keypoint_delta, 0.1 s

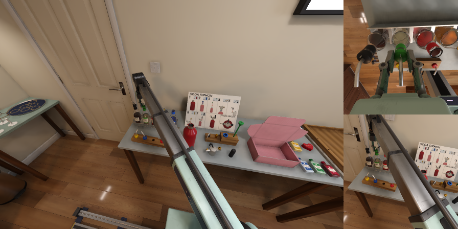R -224 545 745, 0 100 0, 98 0 -18, 28. Camera 755, 0 65 76, 100 0 0

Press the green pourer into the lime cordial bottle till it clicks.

R500499500527499495473499505
